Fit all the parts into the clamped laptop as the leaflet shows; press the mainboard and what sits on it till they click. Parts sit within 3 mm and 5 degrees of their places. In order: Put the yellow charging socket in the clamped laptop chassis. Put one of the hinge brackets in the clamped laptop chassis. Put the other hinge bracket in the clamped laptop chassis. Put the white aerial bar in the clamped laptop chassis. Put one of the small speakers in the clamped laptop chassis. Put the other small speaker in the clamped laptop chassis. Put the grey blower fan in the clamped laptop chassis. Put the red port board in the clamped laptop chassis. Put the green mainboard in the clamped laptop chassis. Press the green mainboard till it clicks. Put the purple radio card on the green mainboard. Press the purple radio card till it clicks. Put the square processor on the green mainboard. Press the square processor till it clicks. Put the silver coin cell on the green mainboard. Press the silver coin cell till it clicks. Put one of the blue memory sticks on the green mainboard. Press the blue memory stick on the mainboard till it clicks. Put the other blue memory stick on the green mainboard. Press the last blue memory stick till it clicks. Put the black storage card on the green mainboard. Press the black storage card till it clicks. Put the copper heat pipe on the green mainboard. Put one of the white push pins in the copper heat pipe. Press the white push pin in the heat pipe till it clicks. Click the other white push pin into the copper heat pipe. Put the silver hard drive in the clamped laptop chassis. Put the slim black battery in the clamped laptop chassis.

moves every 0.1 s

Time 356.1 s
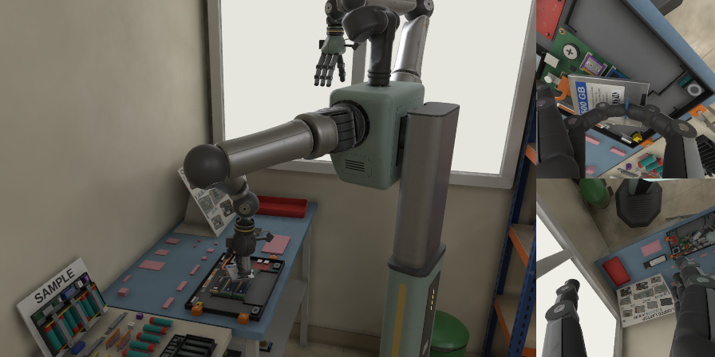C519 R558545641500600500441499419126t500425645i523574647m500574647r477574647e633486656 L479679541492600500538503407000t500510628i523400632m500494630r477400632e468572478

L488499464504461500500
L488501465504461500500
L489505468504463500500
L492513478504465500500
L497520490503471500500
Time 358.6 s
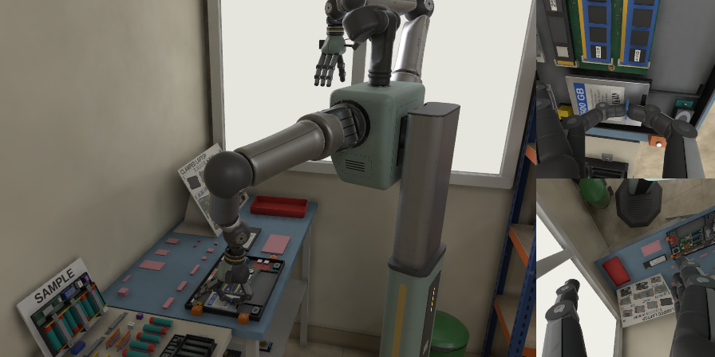C519 R558545641500600500441500419126t500425645i523574647m500574647r477574647e632486656 L473691524491600503596510473000t500510628i523399631m500494630r477399631e480571463

hold
Lt500501500i500501501m500499500r500501501
Lt500502500m500499500
Lt500504500m500497500
Lt500504501
Lt500504501
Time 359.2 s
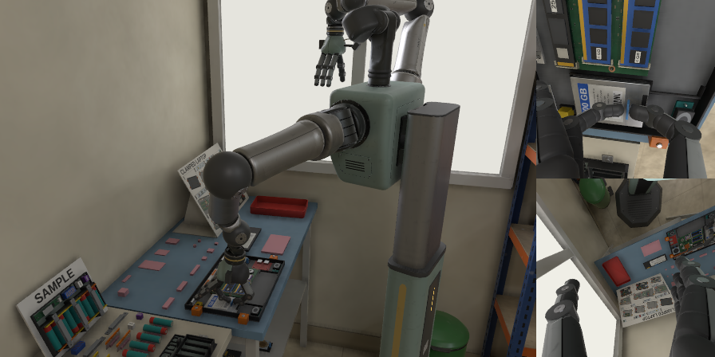C519 R558545641500600500441500419126t500425645i523574647m500574647r477574647e632486656 L473691524491600503596510473006t500514628i523400632m500490630r477400632e480571464

Lt500502501m500498500
L501498500t500499500i500498498m500498500r500498498
L501496500t500499500
L501493500i500498498r500498498
L501490500i500497497r500497497
L501490500i500496496r500496496
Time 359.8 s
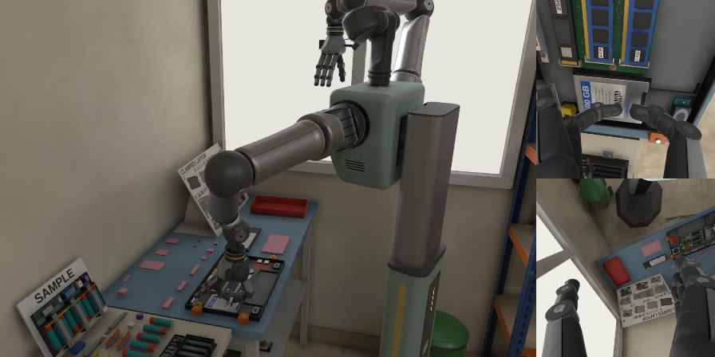C519 R558545641500600500441500419126t500425645i523574647m500574647r477574647e632486656 L473689524491600503596510473008t500514628i523401632m500488630r477401632e481571463

hold
Li500497498r500497498
hold
Li500497497r500497497
hold
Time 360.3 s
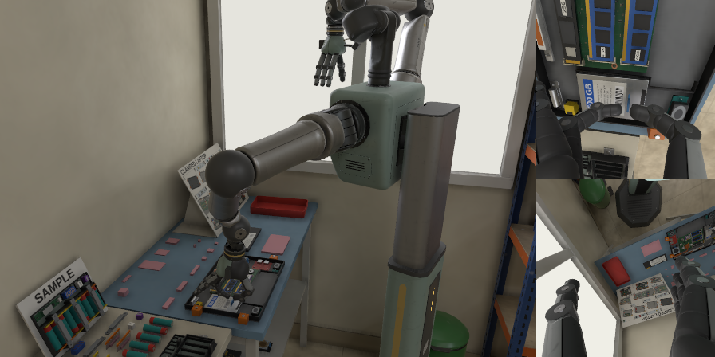C519 R558545641500600500441500419126t500425645i523574647m500574647r477574647e632486656 L473688524491600503596510473008t500514628i523398630m500488630r477398630e481570462

Li500499499r500499499
L503499501
L503499502
hold
hold
hold
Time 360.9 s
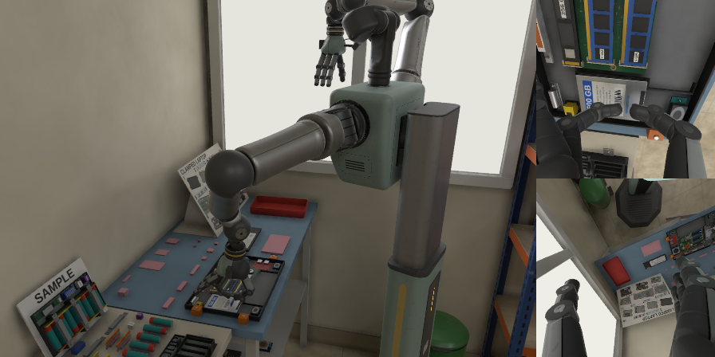C519 R558545641500600500441500419126t500425645i523574647m500574647r477574647e632486656 L473688524491600503596510473008t500514628i523397629m500488630r477397629e481570462

L502497510500504500500t500502500m500497500
L502495522500511500500e484502519
L502495533498523500500
L501496541497533500500
L503498545496539500500
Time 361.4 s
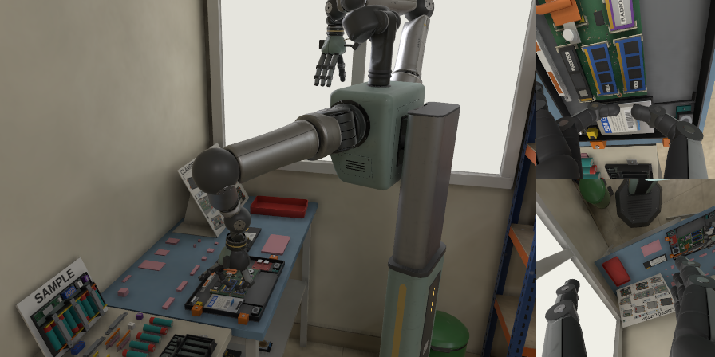C519 R558545641500600500441500419126t500425645i523574647m500574647r477574647e632486656 L474686535492600503586509450012t500516629i523397629m500485630r477397629e471572474

L503498547497541500500
L504498547497541499500
L504498546497541499500e479502554
L503498547498541499500e483499555
L503497548498541499500
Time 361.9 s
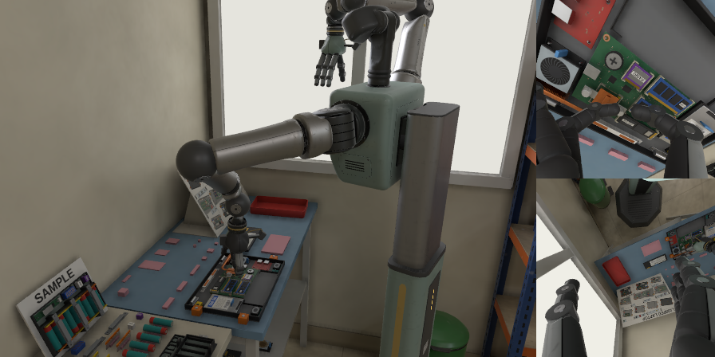C519 R558545641500600500441500419126t500425645i523574647m500574647r477574647e633486656 L475686563496600502519503402013t500516629i523397629m500485630r477397629e459575502

L503497547498541499500
L503498547498541499500
L503498547499542499500e498496553
L503498546499541499500e501495551
L503498546500541499500e504495548
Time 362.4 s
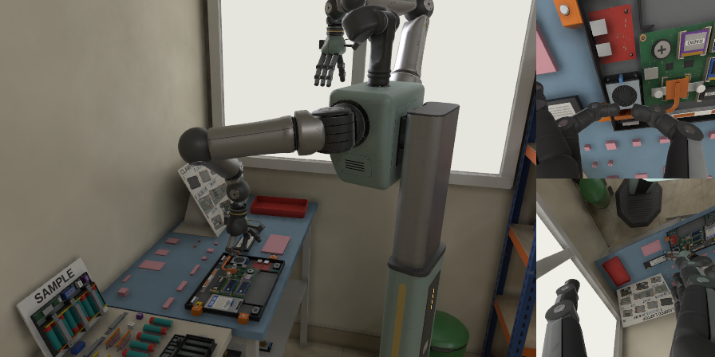C519 R558545641500600500441500419126t500425645i523574647m500574647r477574647e633486656 L475685586499600501452500413013t500516629i523397629m500485630r477397629e456573530

L503498547500542499500e507494549
L502498546500541499500e510494549
L503498546500541499500
L502498546500541499500
L503498544501539498500
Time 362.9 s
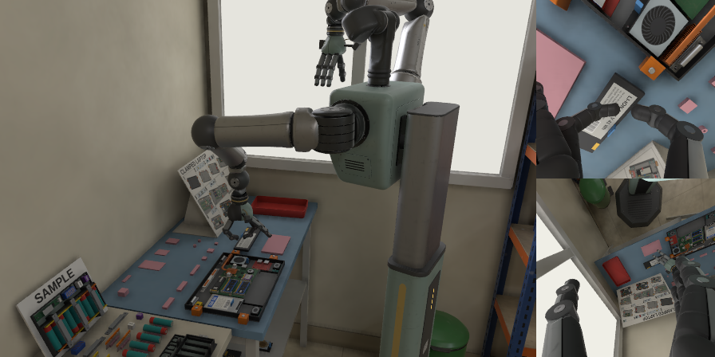C519 R558545641500600500441499419126t500425645i523574647m500574647r477574647e633486656 L476684614501600500402501479013t500516629i523397629m500485630r477397629e461570555

L503498539501535498500
L502499531501529499500
L501501522501519500500
L501503514501510500500
L501503506500504500500
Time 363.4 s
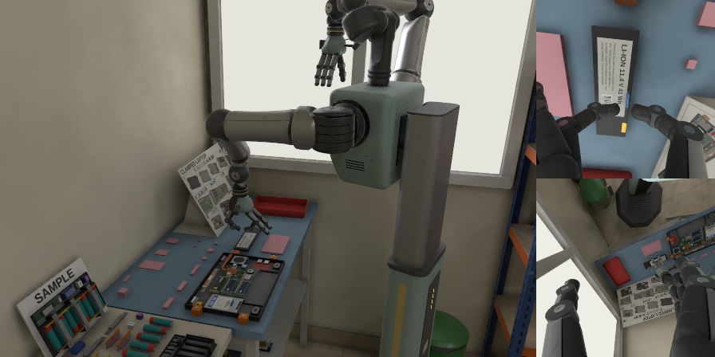C519 R558545642500600500441499419126t500425645i523574647m500574647r477574647e633486656 L477685630503600499403503524013t500516629i523397629m500485630r477397629e468570570

Le504498505
hold
hold
hold
hold
L500500498
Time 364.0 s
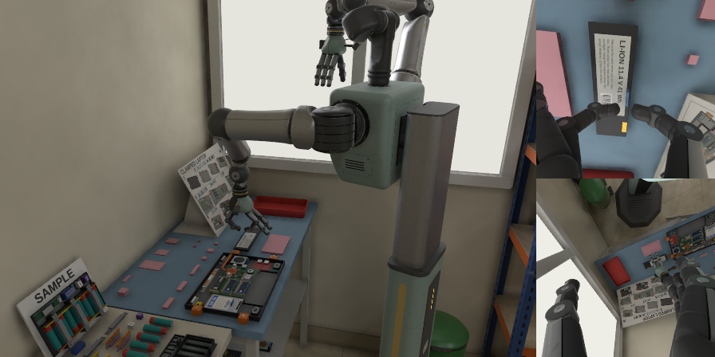C519 R558545641500600500441499419126t500425645i523574647m500574647r477574647e633486656 L477685631503600499403503525013t500516629i523397629m500485630r477397629e469569571

L499500497
hold
hold
hold
L500507499501500500500
L500513498
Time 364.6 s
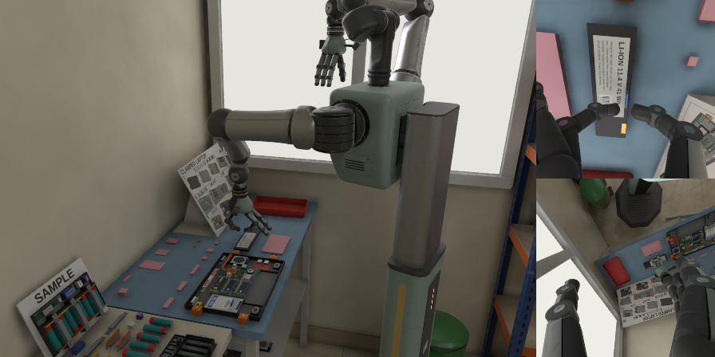C519 R558545641500600500441499419126t500425645i523574647m500574647r477574647e633486656 L476686631503600500403503525013t500516629i523397629m500485630r477397629e469570571

L500513497
L500507498
L500502499
hold
hold
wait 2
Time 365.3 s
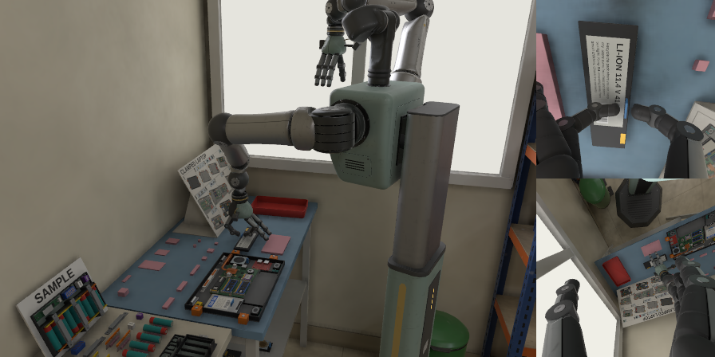C519 R558545641500600500441499419126t500425645i523574647m500574647r477574647e633486656 L476690630503600500403503525013t500516629i523397629m500485630r477397629e469573571

hold
L501499500
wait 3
Lt500496500m500503500
Lt500494500m500504500
Lm500504500
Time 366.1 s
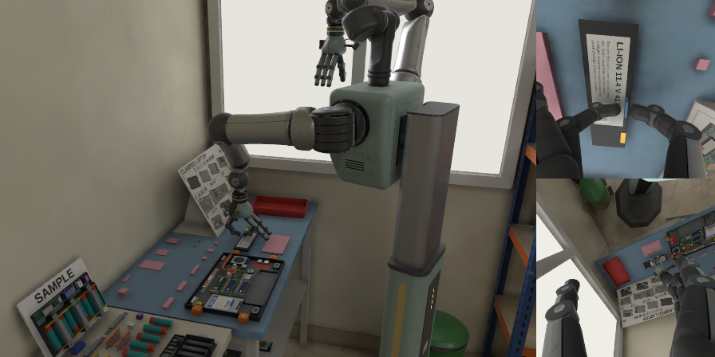C519 R558545641500600500441499419126t500425645i523574647m500574647r477574647e633486656 L476690630503600500403503525008t500514629i523397629m500487630r477397629e469573571

Lt500496500m500505500
L500499499t500497500m500505500
Lt500499500m500505500
Lt500501500m500500501
Lt500497497i500502502m500506496r500502502
Lt500493495i500506505m500512492r500506505
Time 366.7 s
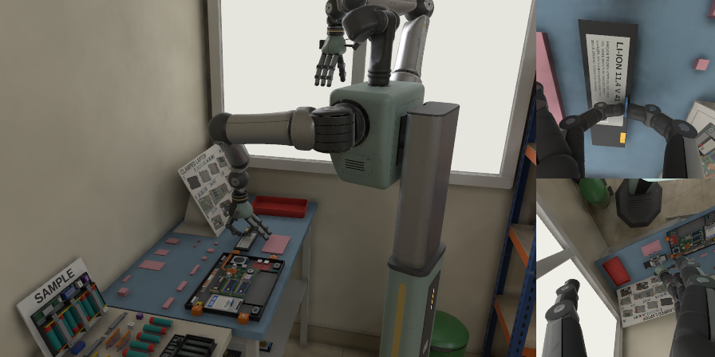C519 R558545641500600500441499419126t500425645i523574647m500574647r477574647e633486656 L476690630503600500403503525000t500510629i523398629m500492631r477398629e469573571

Lt500490493m500516488r500506505
L500498499t500491494i500506505m500514490r500506505
L501496499t500490494i500506505m500515490r500506505
L501492499i500507505r500507505
L500489499i500507505r500507505
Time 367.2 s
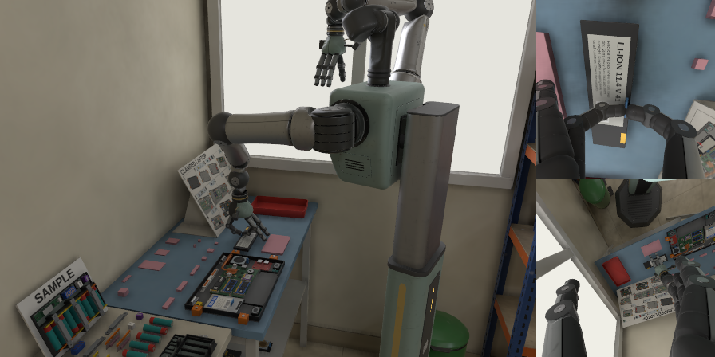C519 R558545641500600499441499419126t500425645i523574647m500574647r477574647e633486656 L476689630503600500403503525000t500509628i523407637m500494630r477407637e469572571

L500486499i500506504r500505504
L501483498i500506504r500505503
L500484499r500502501
hold
hold
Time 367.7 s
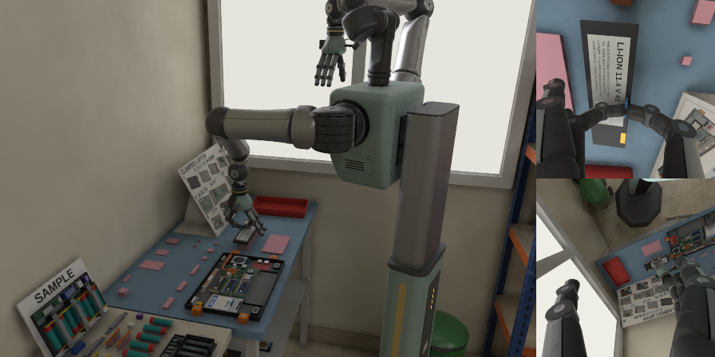C519 R558545641500600500441499419126t500425645i523574647m500574647r477574647e633486656 L476683630503600500403503525000t500509628i523415642m500494630r477417644e468568570

hold
hold
L502495491
L503491482
L504492471
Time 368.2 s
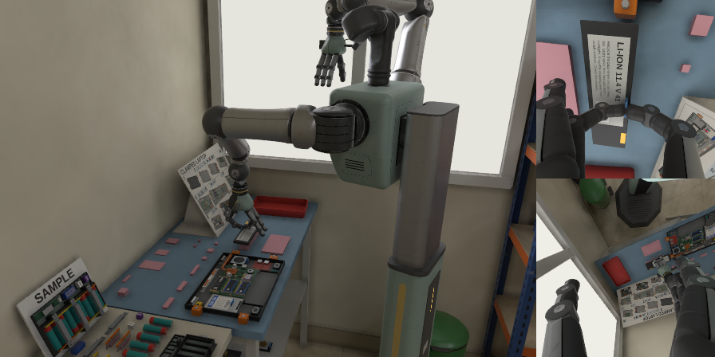C519 R558545642500600499441499419126t500425645i523574647m500574647r477574647e633486656 L477681626503600500403503525000t500509628i523415643m500494630r477417644e466566567

L506496462500500499500
L507499454499500498500e485494468
L507499449499500498500e485493464
L508498448500501498500e485498460
L509498447500501498500e486506451
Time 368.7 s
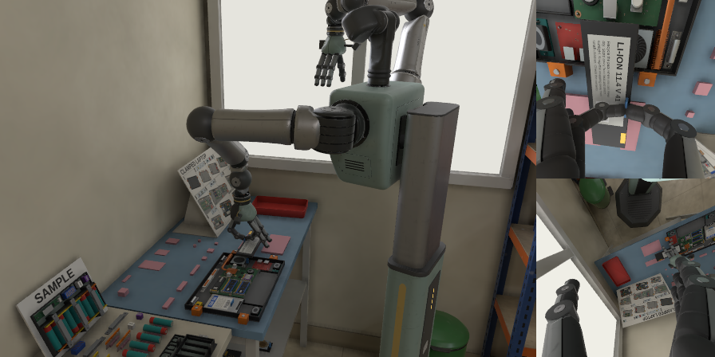C519 R558545641500600499441499419126t500425645i523574647m500574647r477574647e633486656 L481681600505600500404505526000t500509628i523415643m500494630r477417644e458564548

L508498447499500498500e489507451
L508499448499500498500e493503455
L508499448499501498500e496506452
L508499448499501498500e499509448
L508499448
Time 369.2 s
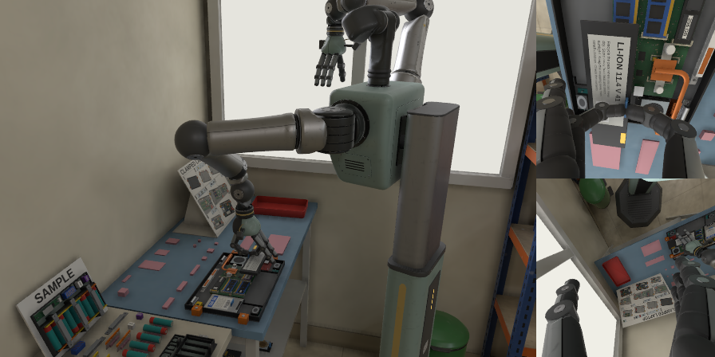C519 R558545641500600499441499419126t500425645i523574647m500574647r477574647e633486656 L486681572509600499404509526000t500509628i523415643m500494630r477417644e455567520

L508499450499500498500e505504448
L508499454e509508449
L507501459e511507456
L505508470499500499500
L504514481
